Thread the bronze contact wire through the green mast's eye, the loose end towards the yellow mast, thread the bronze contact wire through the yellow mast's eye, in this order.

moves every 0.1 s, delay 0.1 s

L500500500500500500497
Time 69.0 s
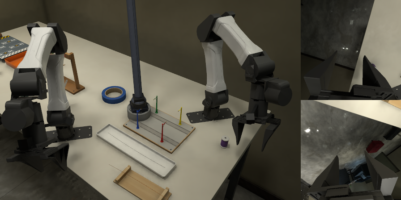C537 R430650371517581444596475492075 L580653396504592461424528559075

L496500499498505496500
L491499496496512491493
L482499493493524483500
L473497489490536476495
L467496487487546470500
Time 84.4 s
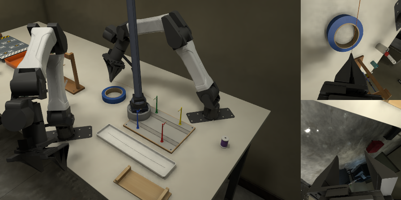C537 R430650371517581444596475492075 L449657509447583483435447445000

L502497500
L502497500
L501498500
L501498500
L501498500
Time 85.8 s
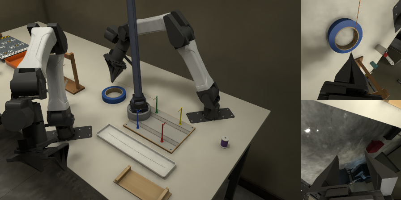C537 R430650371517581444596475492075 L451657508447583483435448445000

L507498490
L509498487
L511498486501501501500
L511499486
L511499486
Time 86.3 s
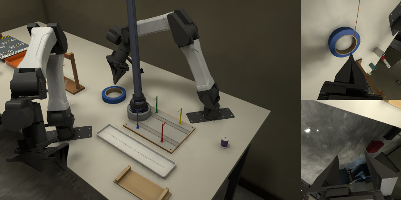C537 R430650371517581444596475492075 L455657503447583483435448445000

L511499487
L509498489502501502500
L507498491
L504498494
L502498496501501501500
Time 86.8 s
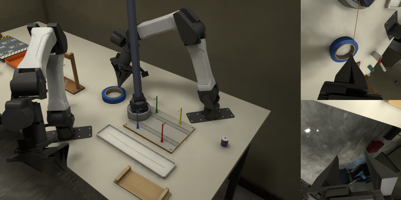C537 R430650371517581444596475492075 L460657497447583483436448444000

L500498499501501501500
hold
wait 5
L500499499501500501500
L503499495501499501500
L506499491501498502500
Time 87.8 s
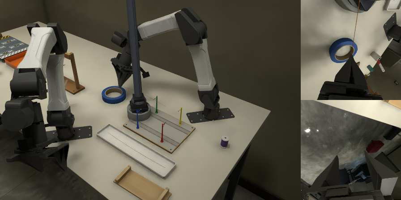C537 R430650371517581444596475492075 L461657496447583483436447444000

L509499487501496502500
L510499485501496502500
L510499484501495502500
L509498486
L507498488500496502500
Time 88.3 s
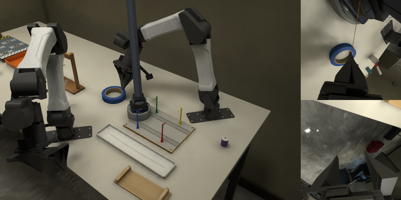C537 R430650371517581444596475492075 L465658491448583481438448442000

L505498491
L503498493
hold
hold
hold
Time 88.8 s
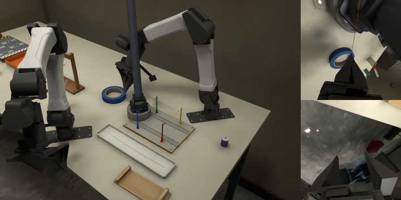C537 R430650371517581444596475492075 L468658488448583480439448441000

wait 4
L500498497500498501500
L503499495
L504499493
L505499492499497500500
L503499493
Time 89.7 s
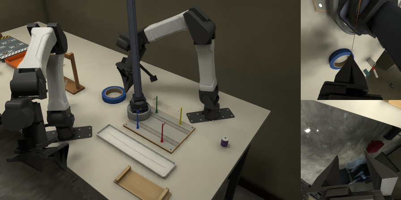C537 R430650371517581444596475492075 L469658487449583480439448440000

hold
L502499495
L502499496499498501500
hold
hold
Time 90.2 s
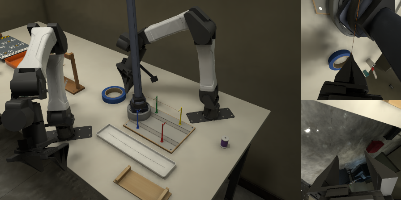C537 R430650371517581444596475492075 L469658486449583479440448440000

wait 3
L499497498
L499497497499499503500
L499496496
L499496495498498504500
L499496495
L499497495499499503500
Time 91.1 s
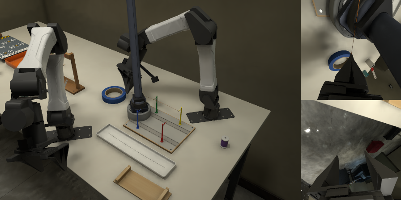C537 R430650371517581444596475492075 L470658485448583478441447440000

L500497495
L500497496
hold
hold
hold
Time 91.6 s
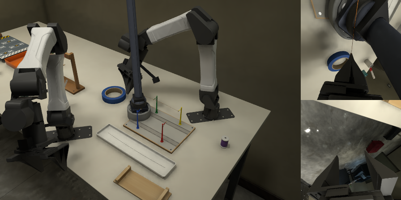C537 R430650371517581444596475492075 L471658484448582477442446440000

hold
hold
L499498499499500501500
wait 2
L500497498498501502500
L503497498497501504500
L506495496496502505500
L508494495494502507500
L509493494494503508500
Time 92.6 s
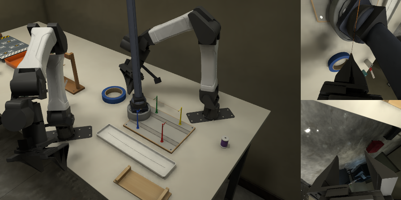C537 R430650371517581444596475492075 L473658483446581476442443442000

L510493493493503509500
L509492493493502509500
L508492492493502509500
L505492492493501509500
L504493493494501508500
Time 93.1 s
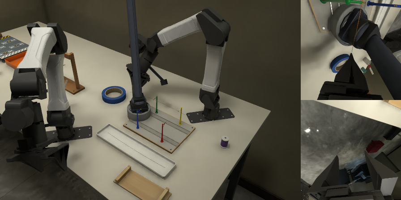C537 R430650371517581444596475492075 L479657481439575473444435448000

L502493494495500507500
L500494496
hold
hold
hold
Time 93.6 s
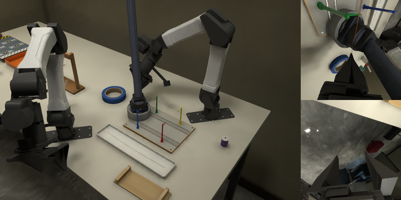C537 R430650371517581444596475492075 L480656480436571470447431450000

hold
hold
L500499499499500501512
L501500499500500500515
L502500499
L502498500
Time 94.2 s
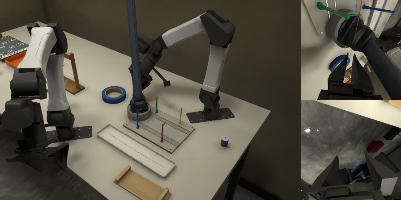C537 R430650371517581444596475492075 L480656480436571470447431450015

L506493504
L511486509500499500509
L518479518500499500500
L525474525500498500529
L530476529
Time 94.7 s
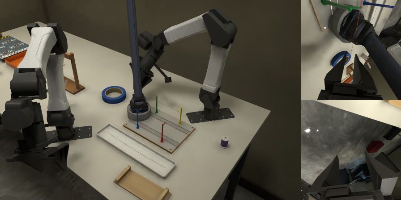C537 R430650371517581444596475492075 L481652485434570473447431450035

L532479528499496498523
L530484524
L526488518497495497505
L521491511
L515494505
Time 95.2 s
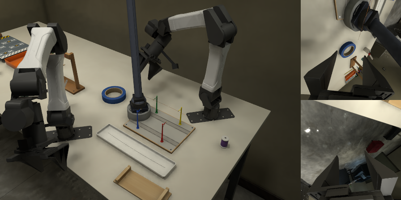C537 R430650371517581444596475492075 L490644499435571474446432449075

L510496500
L506497497498497500500
hold
hold
hold
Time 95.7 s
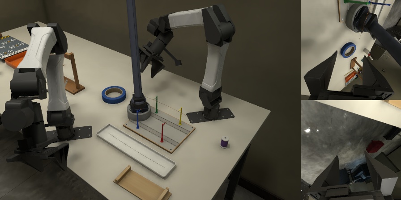C537 R430650371517581444596475492075 L493643499436572472446432449075

hold
hold
hold
hold
hold
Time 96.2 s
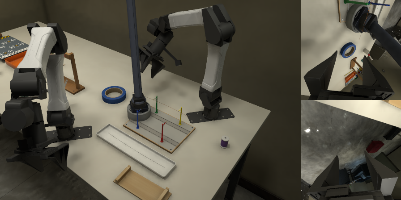C537 R430650371517581444596475492075 L493643499436572472447432449075

hold
hold
hold
hold
hold
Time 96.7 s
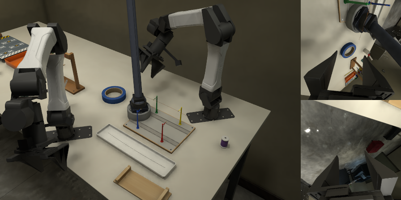C537 R430650371517581444596475492075 L493643499436572472447432449075

done
